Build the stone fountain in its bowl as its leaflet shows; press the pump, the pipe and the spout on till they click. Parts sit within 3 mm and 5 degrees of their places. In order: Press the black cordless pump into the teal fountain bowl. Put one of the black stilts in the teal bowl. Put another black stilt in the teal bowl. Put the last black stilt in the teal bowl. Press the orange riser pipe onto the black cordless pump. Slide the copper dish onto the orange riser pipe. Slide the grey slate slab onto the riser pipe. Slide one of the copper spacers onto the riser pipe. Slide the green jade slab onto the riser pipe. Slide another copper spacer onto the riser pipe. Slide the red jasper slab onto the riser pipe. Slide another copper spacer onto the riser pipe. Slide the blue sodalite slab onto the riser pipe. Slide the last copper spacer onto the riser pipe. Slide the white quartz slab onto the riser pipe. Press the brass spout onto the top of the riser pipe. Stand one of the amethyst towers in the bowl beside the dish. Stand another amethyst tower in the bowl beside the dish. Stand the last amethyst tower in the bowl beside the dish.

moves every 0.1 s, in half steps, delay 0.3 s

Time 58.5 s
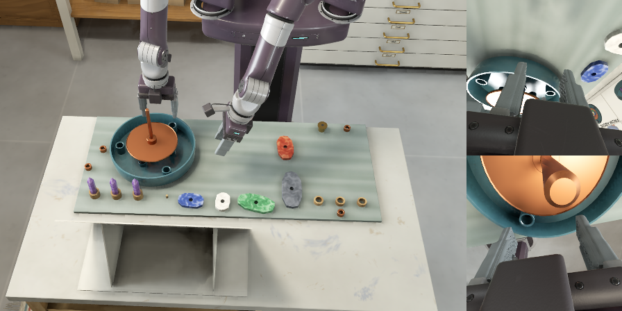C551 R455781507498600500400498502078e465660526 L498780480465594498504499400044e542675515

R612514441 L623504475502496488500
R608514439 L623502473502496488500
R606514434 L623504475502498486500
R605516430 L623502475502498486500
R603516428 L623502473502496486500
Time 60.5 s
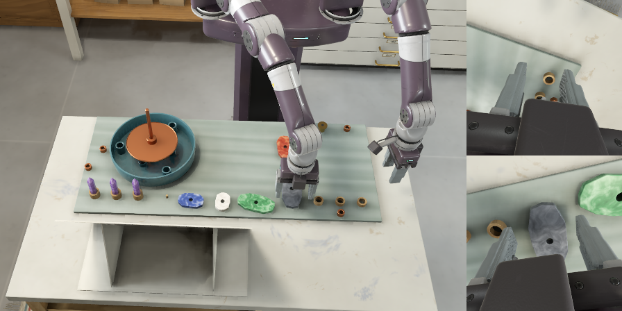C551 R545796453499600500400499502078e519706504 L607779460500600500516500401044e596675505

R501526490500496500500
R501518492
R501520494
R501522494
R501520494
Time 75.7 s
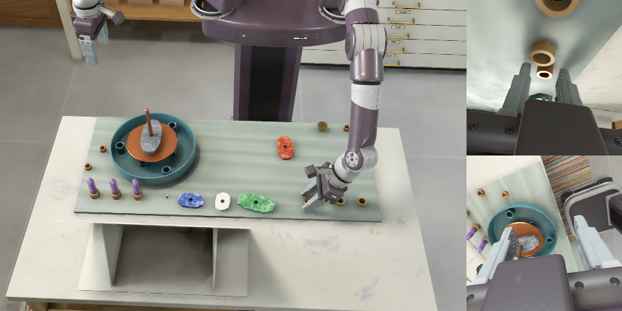C551 R410737524500600500518500598074e456641554 L552801450453588500499500400034e580704495

hold
L499500494
L499484496
L492464499
L466442509
L437428519
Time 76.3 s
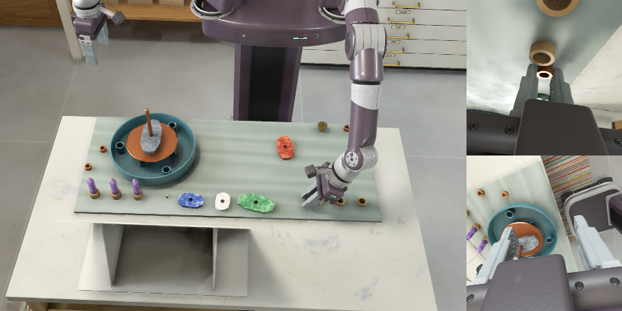C551 R410737524500600500518500598074e456641554 L552800450453589500499500400019e579702496

L415434526
L404448533
L398458534
L396464536
L396466536
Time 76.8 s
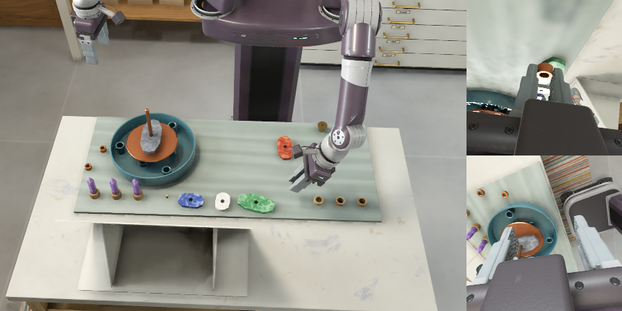C551 R410737524500600500518500598074e456641554 L536783456454589500500499400019e568684501

L394464535
L394464535
L396464536
L396464534
L394464533
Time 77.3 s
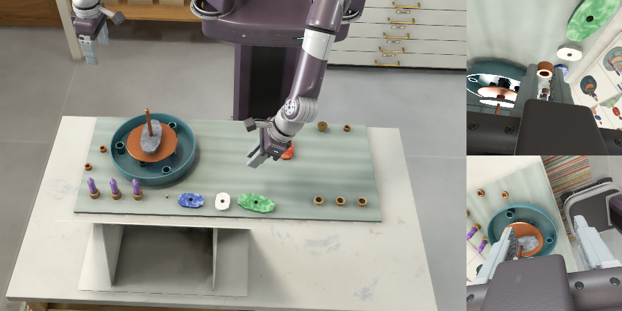C551 R410737524500600500518500598074e456641554 L507773467454589500500500400019e552674509

L394464535
L394464535
L394464535
L394464535
L396464536
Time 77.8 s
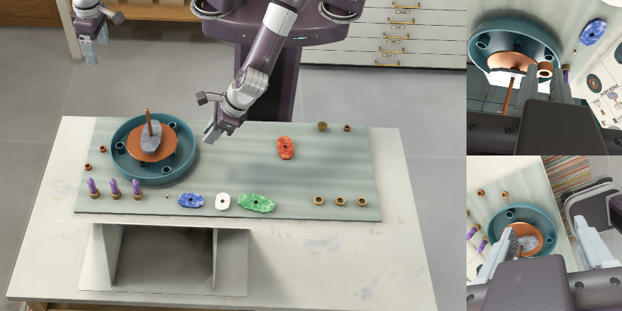C551 R410737524500600500518500598074e456641554 L478762478454589500499500400019e537671519

L400466532
L424474523
L449484515
L475494504
hold
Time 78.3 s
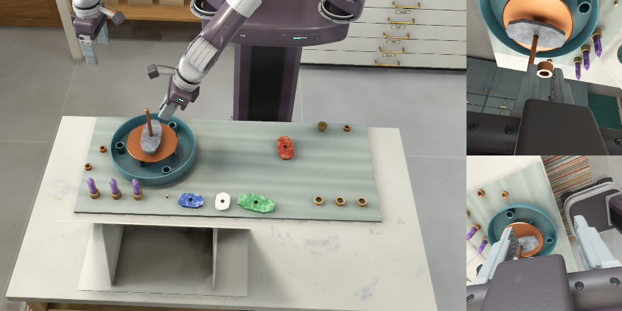C551 R410737524500600500518500598074e456641554 L450752488454589501499500400019e524676526

hold
hold
L486504502
L473506508
L479508505
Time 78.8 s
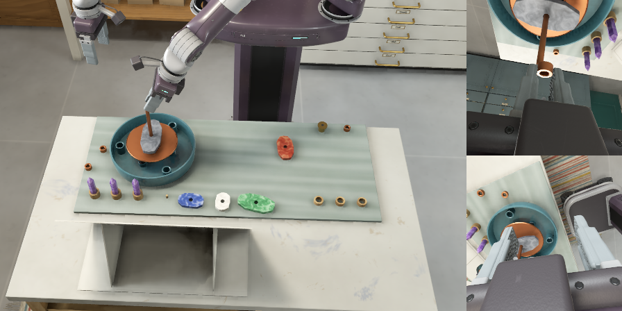C551 R410737524500600500518500598074e456641554 L446750490453588501499500400019e523677527

L492508499
L501508496
L503510496
L501512496
L499512496
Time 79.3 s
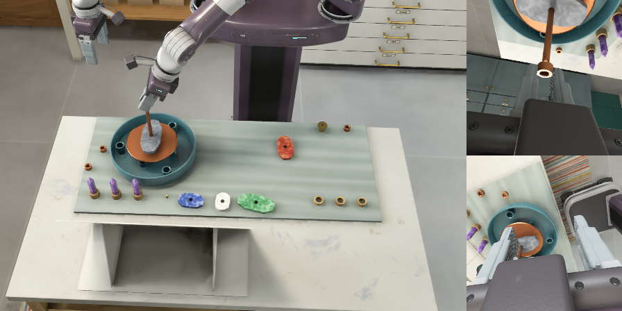C551 R410737524500600500518500598074e456641554 L442751492453588501499500400019e521680527

L499512496
L501512496
L501508496
hold
hold
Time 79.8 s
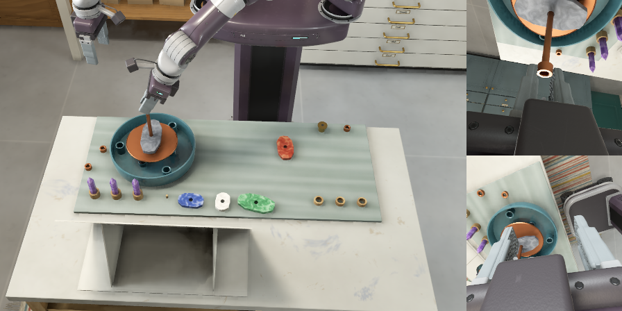C551 R410737524500600500518500598074e456641554 L442754492453588501499500400019e520681527

hold
hold
L500502498
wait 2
L499500496
hold
L499506496
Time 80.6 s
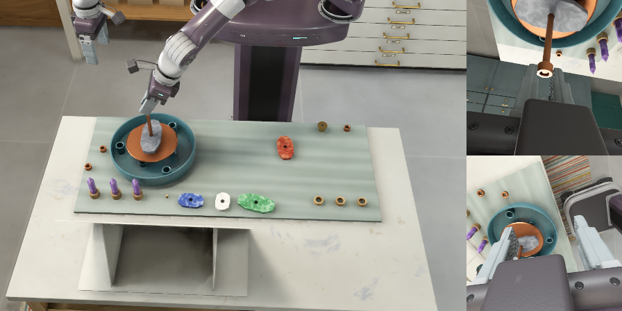C551 R410737524500600500518500598074e456641554 L442755492453588501499500400019e520681527

L501522496
L501542496498500500500
L499562496
L497572495
L499574496
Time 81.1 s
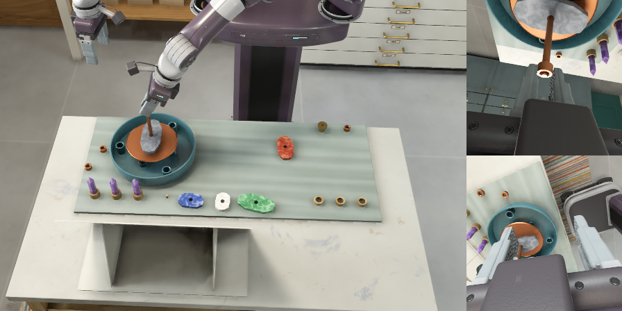C551 R410737524500600500518500598074e456641554 L442759492453588500499500400019e520683527

L499570496
L499554496
L499536496
L499520496
L499510496500500500514
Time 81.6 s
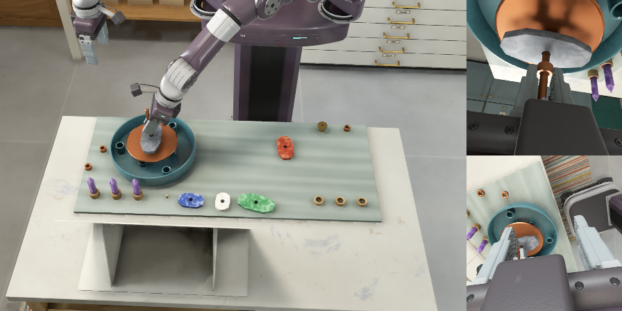C551 R410737524500600500518500598074e456641554 L441777492454589500499499400019e517695525

L499506496500500500512
hold
hold
R503498496 L501500496
R509488491 L505488497
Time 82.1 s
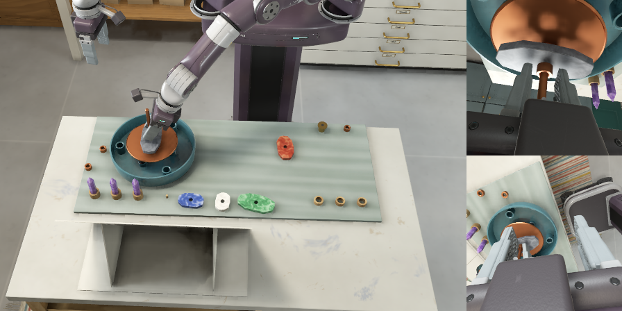C551 R410737524500600500518500598074e456641554 L441779492453588500499499400031e517697525

R523482483 L512478498
R550498463 L546486505502500500500
R575520442500502500500 L579500511502500500513
R589536432 L603510517
R593546431500502500500 L615516519
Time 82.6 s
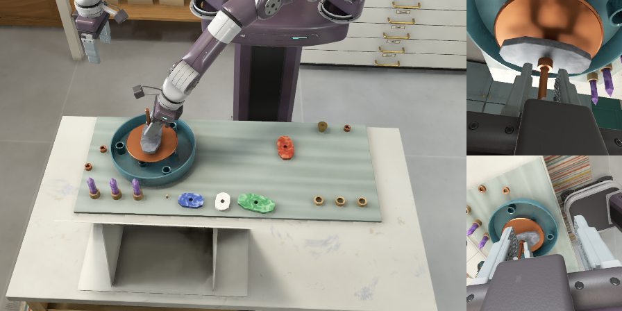C551 R415735520500600500518500598074e459640554 L446776492453588500499499400031e519690525

R593550431498502500500 L618518519
R595552431 L618520521
R593550429498502498500 L618520521
R593550429 L618520521
R593550429 L618520519
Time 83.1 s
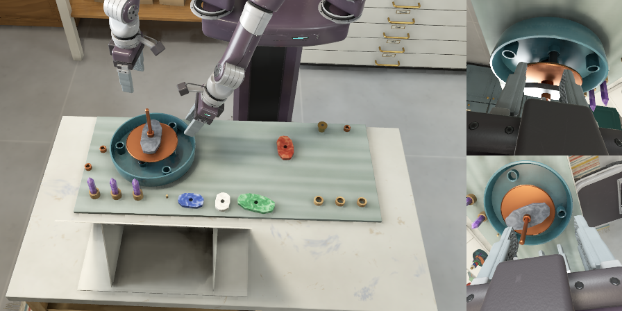C551 R441747502499600501520499598074e466643542 L476779498452588499499499400044e533675525

R595552431498502498500 L618520519
R593552431 L616518521
R593550429496502497500 L616518521
R595550429496502499500 L617520519
R595552429498502500500 L617520519e569492510
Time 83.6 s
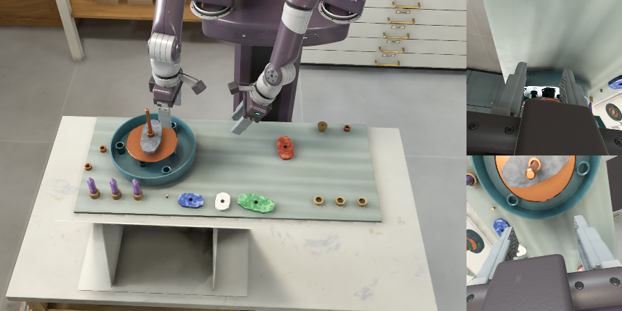C551 R466760484499600502522499598074e475653526 L509783504453588499499499400044e552672526

R593552429498502498500 L617518519e572490506
R591552428 L617518519
R591558430496502497500 L617520519
R589564432 L615520519
R580576437498502500500 L615518519
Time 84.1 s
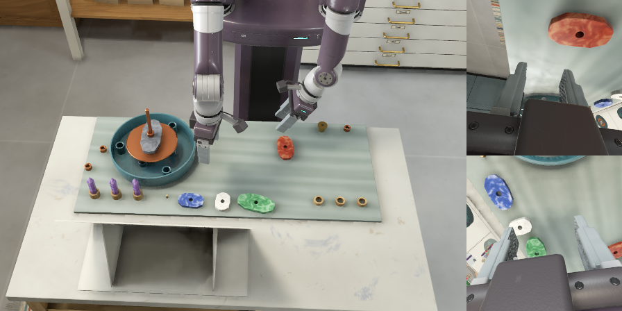C551 R492773466499600501524499597074e489669511 L542787510453588499499499400044e572672526

R567584445 L615518519502500498500
R542576464 L615520519
R517558480 L609518516
R506532489 L583514512
R501514494 L555512508
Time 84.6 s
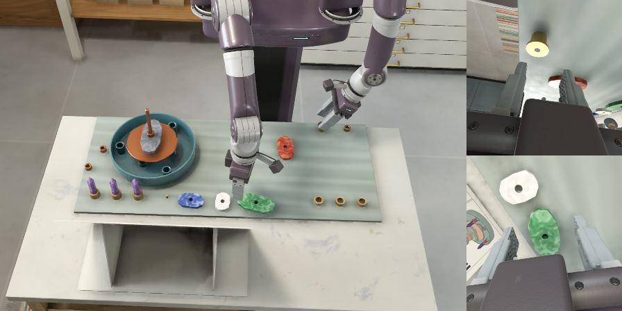C551 R511792453499600501525499597074e500693501 L574792516452588500500499400044e597675526

L528508502
L508504497
hold
L501502496500500500500
hold
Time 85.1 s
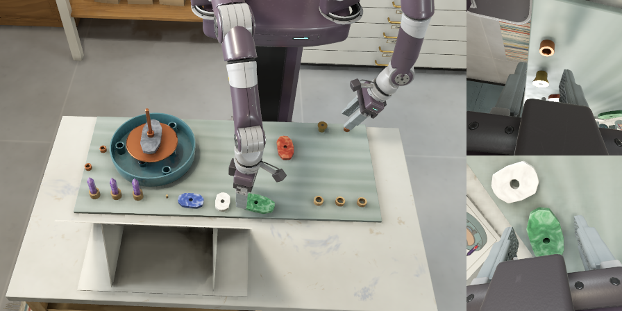C551 R512796452499600500525500597074e500696500 L587793519453588500499500400044e608676528

hold
R497518492500498498500
R495532491500496498500
R497536492
R499532494500498500500
